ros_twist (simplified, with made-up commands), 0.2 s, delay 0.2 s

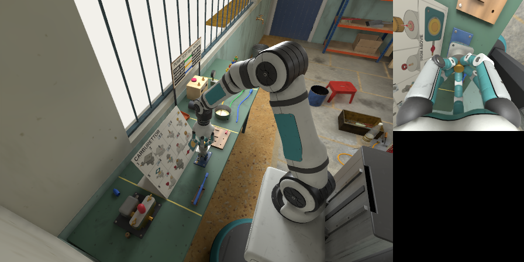R 482 -225 141, 0 0 -100, -79 61 0, 20, tips 0 -16 147, 18 -6 146, 11 15 147, -11 15 147, -17 -6 146. Base. Camera 234 391 935, 29 -62 -73, -91 -41 -1

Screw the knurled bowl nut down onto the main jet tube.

twist: {linear: {x: 0.000, y: 0.001, z: -0.002}, angular: {x: 0.00, y: 0.00, z: -1.85}}
gripper: {position: 0.003}
thumb: {thumb_x: 0.000, thumb_y: 0.033, thumb_z: -0.009}
index: {index_x: -0.006, index_y: 0.003, index_z: -0.012}
middle: {middle_x: -0.014, middle_y: -0.016, middle_z: -0.011}
ring: {ring_x: 0.015, ring_y: -0.016, ring_z: -0.010}
little: {little_x: 0.007, little_y: 0.002, little_z: -0.010}
cmd_vel: {linear: {x: 0.000, y: 0.000}, angular: {z: 0.00}}
